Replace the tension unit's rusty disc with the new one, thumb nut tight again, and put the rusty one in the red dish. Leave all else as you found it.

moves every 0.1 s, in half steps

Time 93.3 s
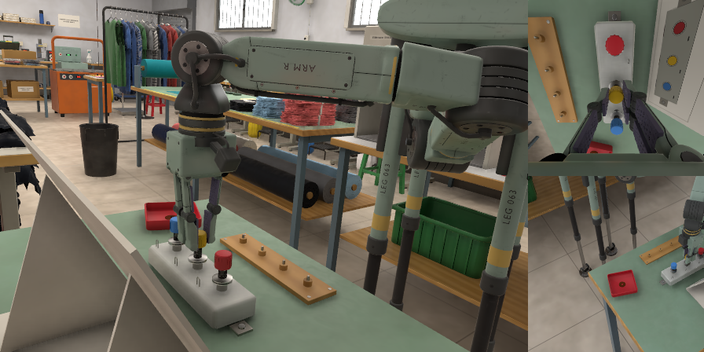C516 R480561395500600500416500445021e570504383

R500500500500586500500
R500500500500608500500
R500500500500614500500
R500500500500614500500
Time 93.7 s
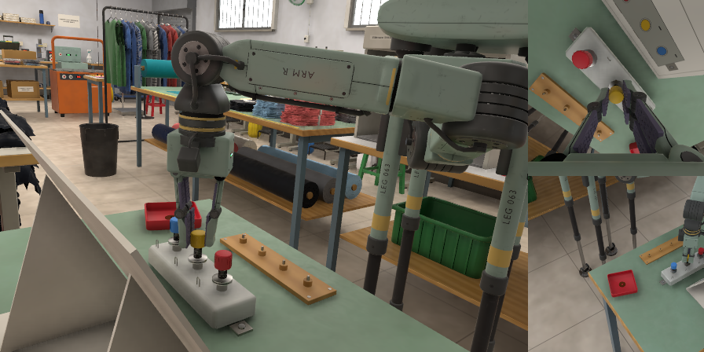C516 R480561395500600500400500508021e569508382

R500500500500614500500
R500500500500614500500
R501500498500616500500e496528494
R500500500500614500500
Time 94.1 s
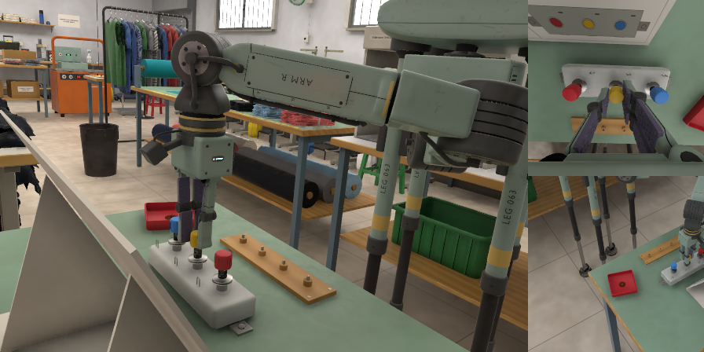C516 R480561395500600500447500585021e569513380

R500500500500616500500
R500500500500614500500
R500500500498612499500
R500500500498614499500e500500500
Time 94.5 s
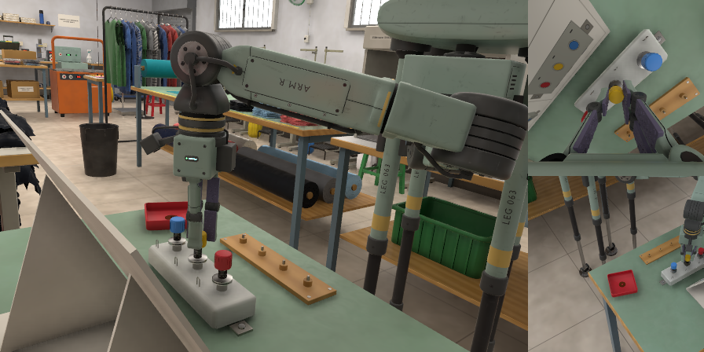C516 R480561395500600500525500597021e568517380

R500500500500614500500e501486503
R500500500500616500500
R500500500500614500500
R500500500500616500500
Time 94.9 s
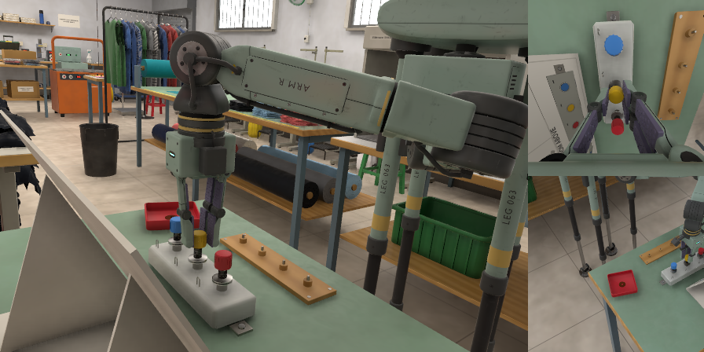C516 R480561395500600500588500547021e568517380

R500500500499612502500e502494501
R500500500499614502500
R500500500500612500500
R500500500500616500500
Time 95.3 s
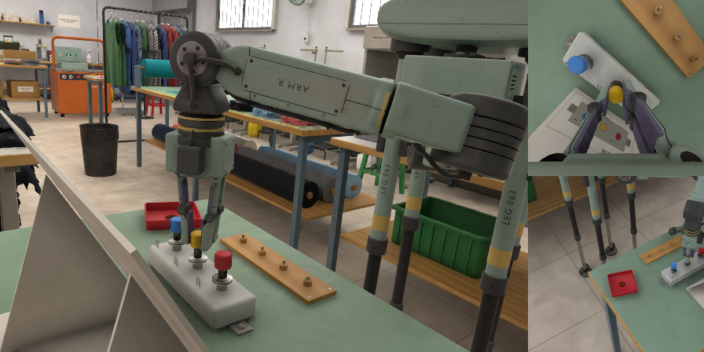C516 R480561395500600500598500478021e567517380

R500500500499614502500e498502499
R500500500499614502500e504484502
R500500500500614500500
R500500500500614500500
